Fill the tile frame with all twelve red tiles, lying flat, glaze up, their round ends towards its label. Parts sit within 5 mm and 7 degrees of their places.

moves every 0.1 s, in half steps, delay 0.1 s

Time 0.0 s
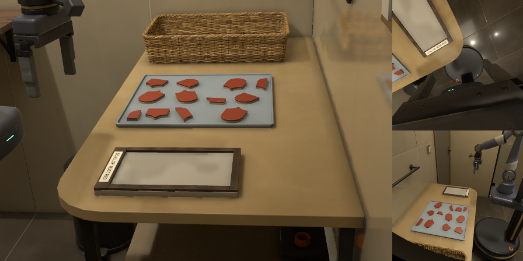C525 R432583477500600499470499405110e363483504

hold
B500503500
B499512500
B497524500
B495535499
B495544499
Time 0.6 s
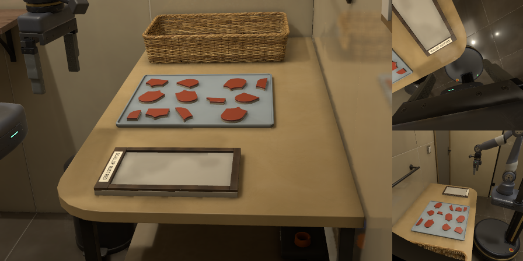C525 R434583484500600499470499405110e364483509

B494552499
B493558499
R499500502 B493562499
B493564499
B493563499
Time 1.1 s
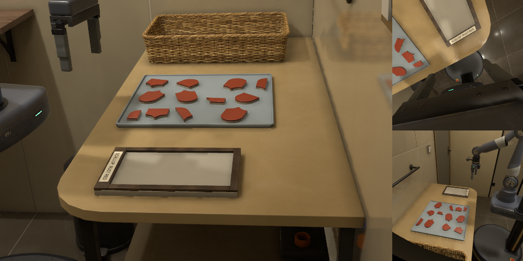C525 R439583514500600499469499405110e369483537

B493561499
B493555499
B494549499
B495540499
B497530499
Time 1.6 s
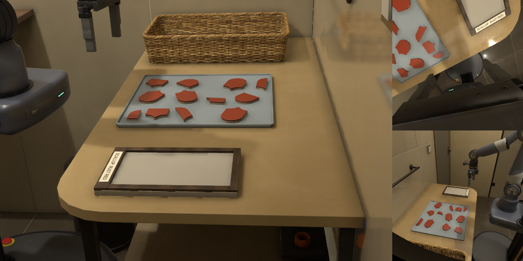C525 R445583544500600499469499405110e375483569

B498519500
hold
hold
hold
hold
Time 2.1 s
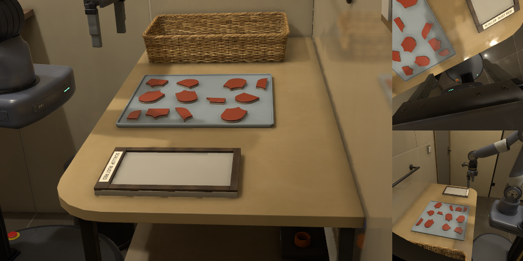C525 R447584550500600499469499405110e377483578

hold
hold
hold
R502504501500506500488
R506510507500516500476
R517528516500536500500
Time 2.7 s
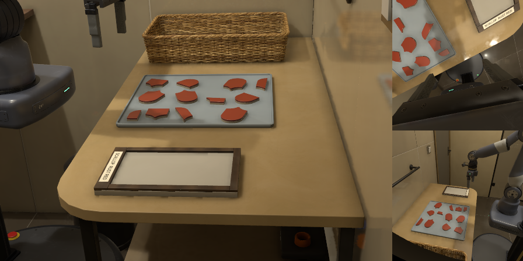C525 R447584551500600499467499405109e378483577

R528544526500558500474
R536560531502574501500
R541572536502582501480
R542582538500588500500
R542586538500588500500
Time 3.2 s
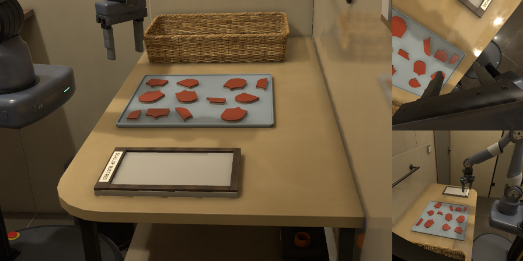C525 R455598558499600500422499437065e391485575

R538592537501584498500
R536590531501574498500
R527574523501556498500
R516556514499536497500
R504532506498516499500
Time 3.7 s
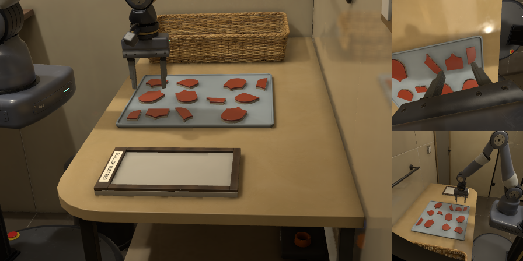C525 R465621567499600500400499504062e415494574

R499512502500504500500
R498502499
hold
hold
hold
hold
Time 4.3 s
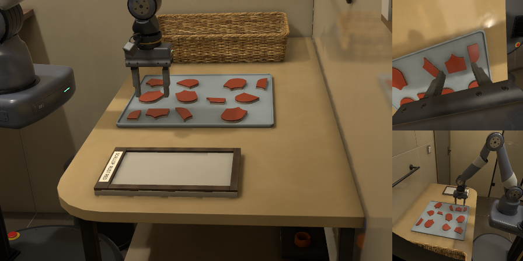C525 R466626568500600500401500511062e419496574

hold
hold
R496498498
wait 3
R505520502
R511540505
R511544505500502500500
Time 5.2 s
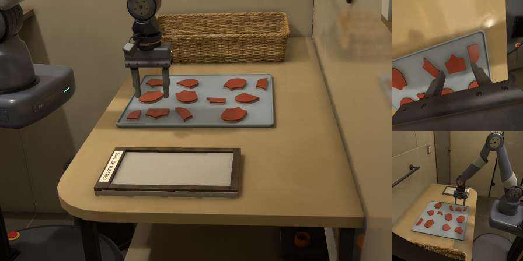C525 R466628568500600500401500511062e420497574

R507538503
R502526501
R500516500
R498510499
R498506499
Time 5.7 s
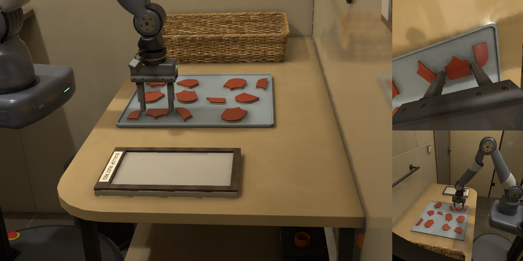C525 R468637569500600500401500512062e428503574

hold
hold
hold
R498498499500500500483
hold
hold
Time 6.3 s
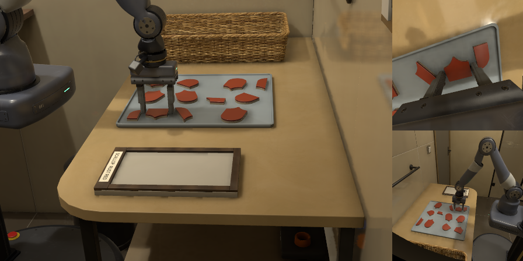C525 R468638569500600500401500512057e429503574

hold
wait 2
R498494499
R500484496501498498500
R497466483501488498500
R492448464500472500500
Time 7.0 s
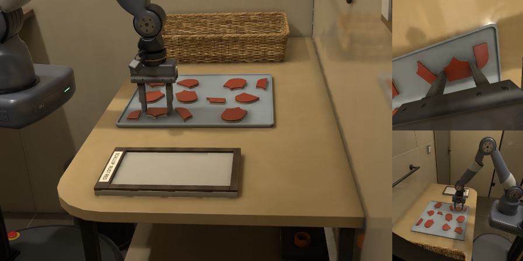C525 R468636569500600500401500511055e427502574

R490440430500450500500
R487442400500428500500
R486452384500416500500
R484462377498408499500
R483474375498406499500
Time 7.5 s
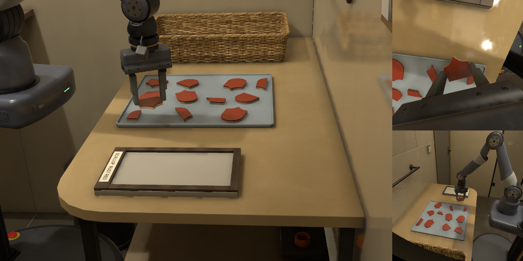C525 R465622548500600501408500460055e416496565

R483484375498408499500
R485498375498408499500
R486512384498414499500
R489524412498436499500
R493530442498456499500
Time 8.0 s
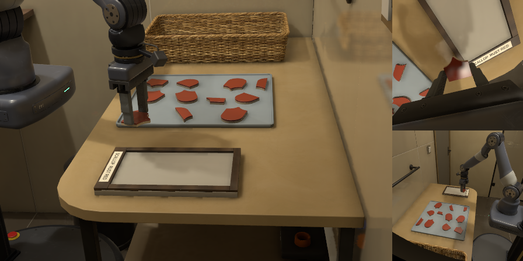C525 R461620515500600501470501405055e413499549

R497524472497478501500
R497514492
R497504501500498500500
R499500502
hold
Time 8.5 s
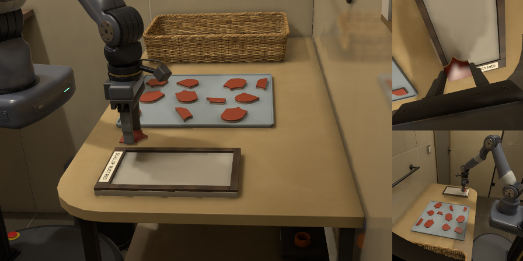C525 R460625507500600500491500400055e416503544

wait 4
R499500502
hold
hold
R497498501
hold
R498508499
R497524497
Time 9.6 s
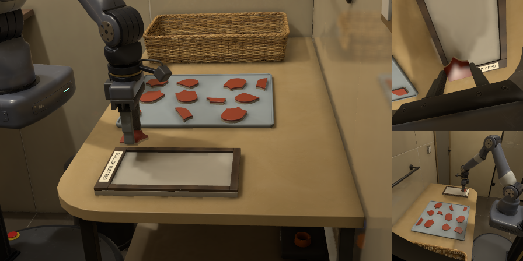C525 R460625507500600500491500400055e416503544

R498534495499502502500
R499532497
R500526500
R498518499
R497512501
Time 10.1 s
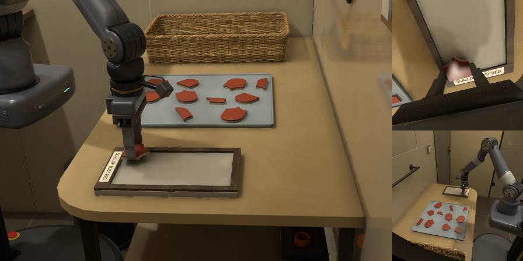C525 R460633506499600500490500401055e419507540

R497510501
R499508502
R497506501
R497502503
hold
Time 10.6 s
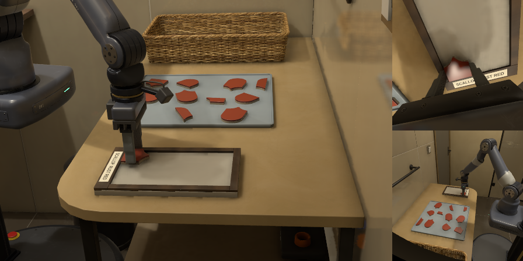C525 R460636506499600500490500401055e421509539

hold
hold
R498500499500500500510
R498500499500500500507
hold
hold
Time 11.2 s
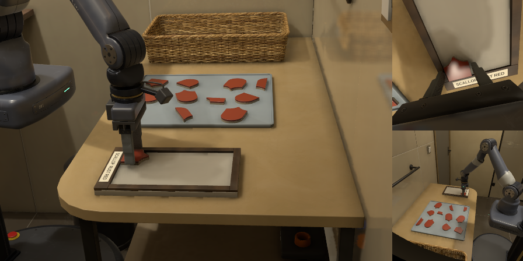C525 R460636506499600500490500401062e421509539

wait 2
R499492502
R500484504
R506468516
R517450531500500500494
R534444561500502500500
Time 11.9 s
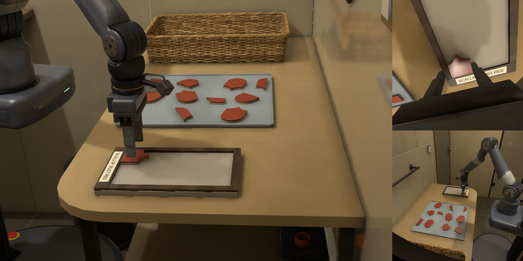C525 R461631509499600500490500401062e419507541

R549448587500504500490
R559460605500504500500
R562470611501506498494
R562480611501506498500
R565484614503504499494
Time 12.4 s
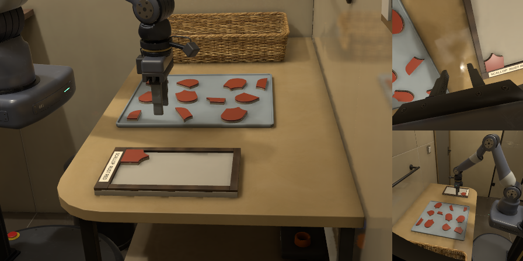C525 R476620534499600499486499401045e420501557

R565494614503504499500
R564502612500506500500
R564510612500506500500
R564516612503504499500
R560528606503504499500
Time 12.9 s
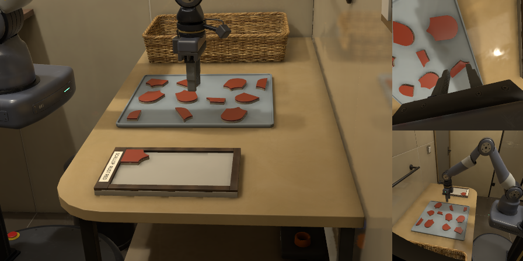C525 R494620566499600499481499402039e429504572

R555538599501504498500
R542544573
R526542544501502498500
R512528518
R503512503
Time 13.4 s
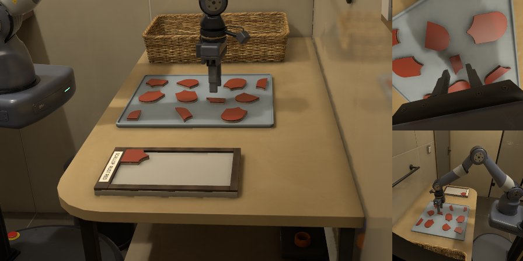C525 R506631586500600499478499402039e441515583

R498504499
hold
hold
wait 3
R497496497
hold
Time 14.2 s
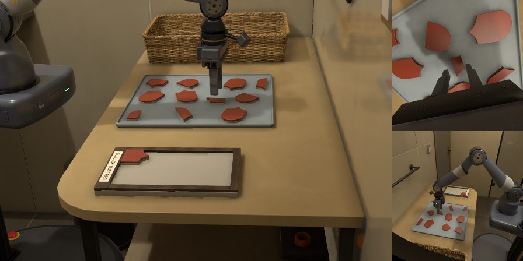C525 R506632586500600500478500402039e442517584

hold
hold
R499508497
R500518496
R500520496498500499500
R499516497
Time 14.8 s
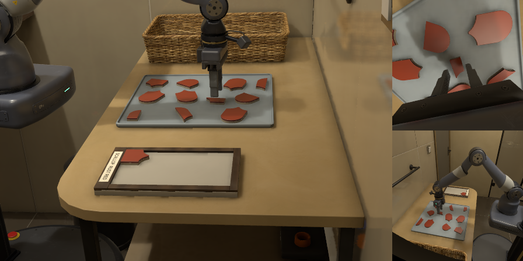C525 R506634586500600500478500402039e443518583

R498514499
R498512499
R498510499
hold
R498500499
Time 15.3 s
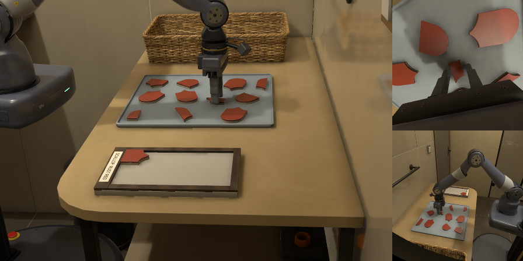C525 R506638586500600499478499402039e444520583

hold
hold
R498498499500500500477
hold
hold
hold
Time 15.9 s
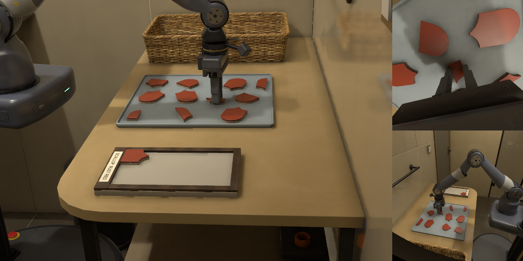C525 R507638586500600499478499402026e445520584

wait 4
R498494499
R497486497500504500500
R489466484500514500500
R480450465500528500500
R467446435500552500500
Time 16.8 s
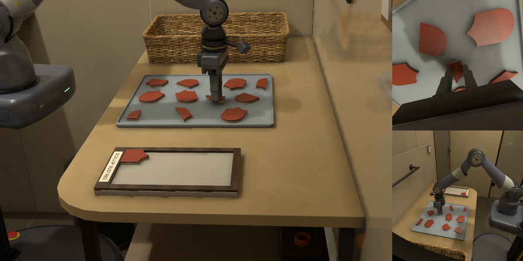C525 R506635584500600499474499404026e443518583

R455450410500574500500
R449456394502586501500
R446466391502590501500
R445474388499592502500
R447480389499592502500
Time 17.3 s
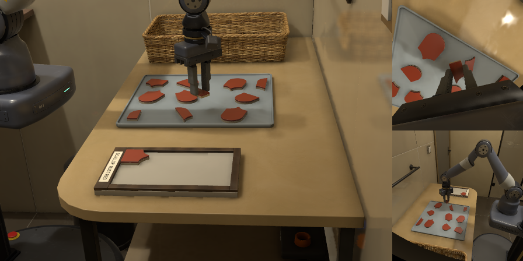C525 R494623560500600500418500442026e432506570

R447484389499592502500
R447488389499592502500
R447492389500592500500
R447496389498590499500
R447500389497590501500
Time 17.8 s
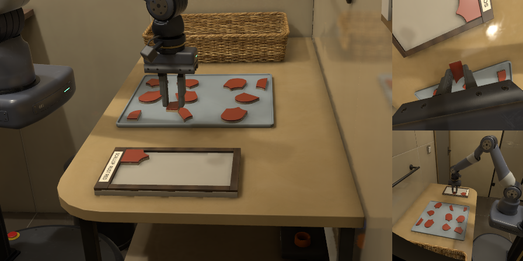C525 R480619529500600501404499527026e423503556

R448504390499592502500
R448510391500592500500
R448516391499592502500
R449524394499588502500
R452532400498582499500
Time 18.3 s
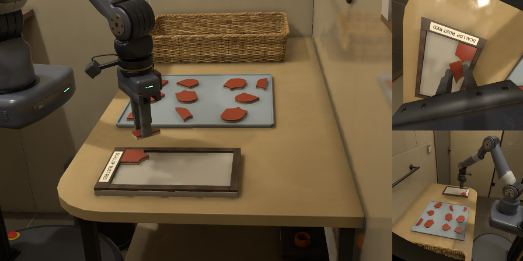C525 R465621499500600501460499591026e417506540

R464536423498564499500
R478536451497540501500
R490526478497520501500
R496512494
hold
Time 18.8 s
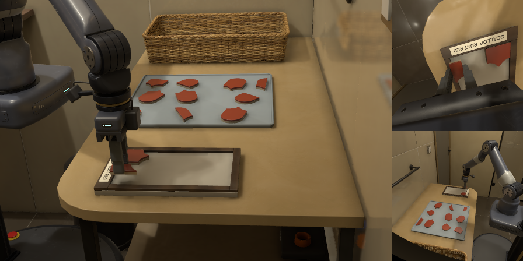C525 R457630481500600500510500600026e416513528

hold
hold
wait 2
R500500504
hold
hold
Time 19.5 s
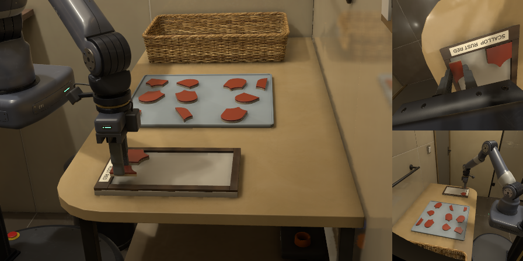C525 R457631481500600500510500600026e416513528

hold
R498506504
R498514504499500502500
R498518504
R499514502
R500510500
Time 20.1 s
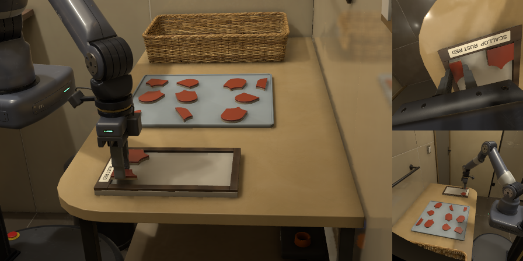C525 R457634482499600500510501600026e417515528

R498510499
R498508499
R496504500
hold
hold
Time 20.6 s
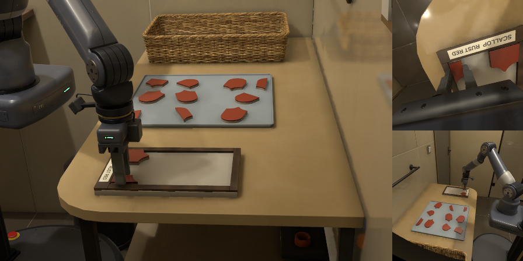C525 R457636482499600499510501600026e418516527

hold
R500498500498500499510
R500498500498500499507
R497500501500500500500
R497500501
hold
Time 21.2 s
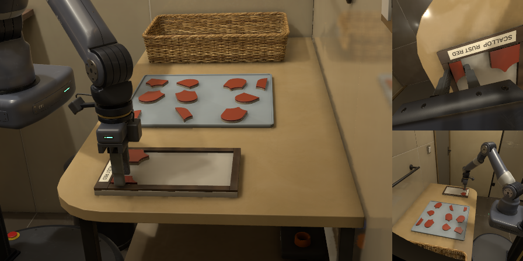C525 R456636482499600499510501600033e418516527

hold
R500494500
R498486504
R499470517500496500500
R500456535500490500509
R500452568500482500500
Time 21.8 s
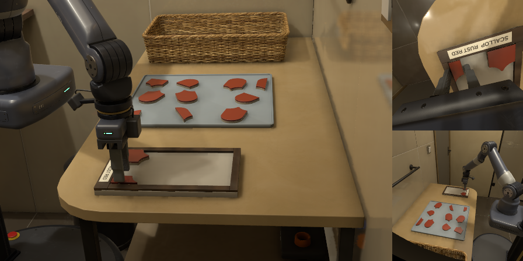C525 R456633483499600499509501600033e417514529

R502456599500476500514
R503464617500472500500
R502472623500470500509
R503480626502468501500
R504482629502468501509
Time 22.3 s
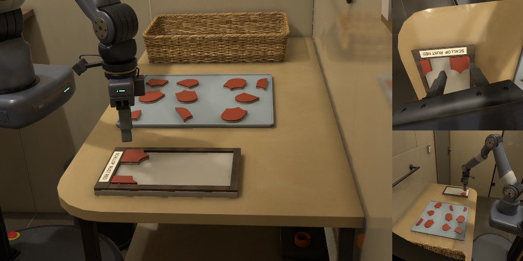C525 R458623509500600498486502599058e413500546

R504486629503468499500
R505488627503468499500
R502492628502468501500
R504494629500468500500
R505496627503468499500
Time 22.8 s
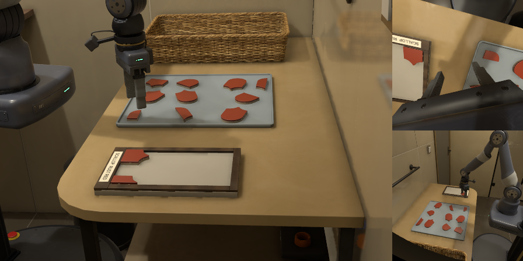C525 R459619544500600499456501590067e410493564

R506500625503468499500
R505504627502468501500
R504506629502468501500
R504508629502468501500
R507512628503468499500
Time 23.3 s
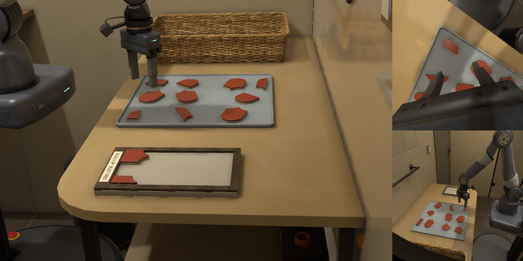C525 R461619579500600499431501572067e410492580

R507516628503468499500
R506520625502470501500
R506526619502470501500
R507534608502472501500
R504538580502480501500
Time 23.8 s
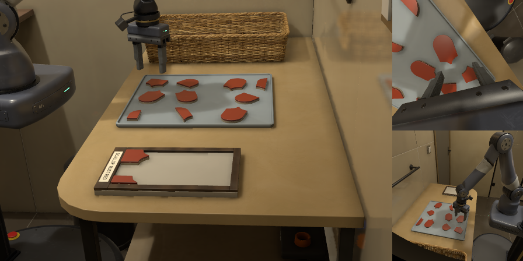C525 R462624614500600499413501549067e416496597

R502536549503488499500
R503524523
R501512507
hold
hold
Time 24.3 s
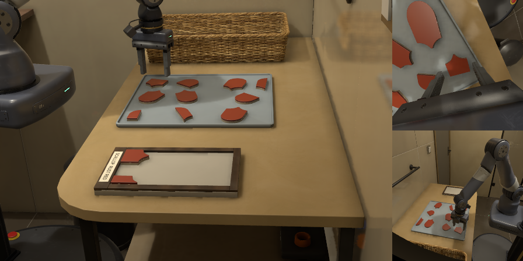C525 R463632627500600500408500539067e421502605

hold
hold
hold
R500500496
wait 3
R499512502
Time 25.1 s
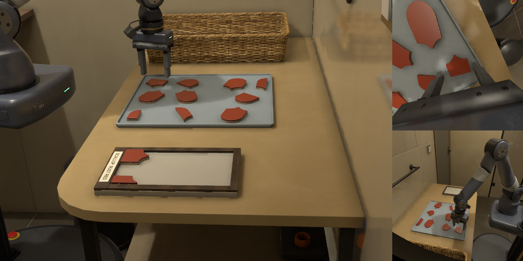C525 R463632626500600500408500539067e421502605

R498524504
R499524502
R500518500
R501510498
R499504497
